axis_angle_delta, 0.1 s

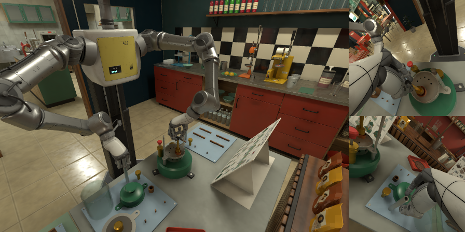R 423 -243 121, 1 0 -100, 100 0 1, 15, tips 15 28 134, 17 73 135, 7 47 80, -11 43 71. L 547 4 209, 1 -1 -100, 75 66 0, 5, tips 17 -40 134, 26 -60 135, 7 -62 135, -11 -47 60. Base. Camera 980 -506 700, -59 65 -48, 74 67 0

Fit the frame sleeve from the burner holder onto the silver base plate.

right position: 0.0 0.0 0.0; gripper: 1.5; thumb: 0.0 0.1 -0.1; index: 0.0 0.0 0.0; middle: -0.1 0.0 0.0; ring: 0.0 0.0 0.0
left position: 0.0 -0.1 0.1; rotation: 0.02 0.00 -1.00 26.0; gripper: 0.0; thumb: 0.0 -2.0 -0.8; index: -0.3 0.9 -0.3; middle: -0.1 1.0 -0.4; ring: 0.0 0.0 0.0
base: 0.0 0.0 0.0
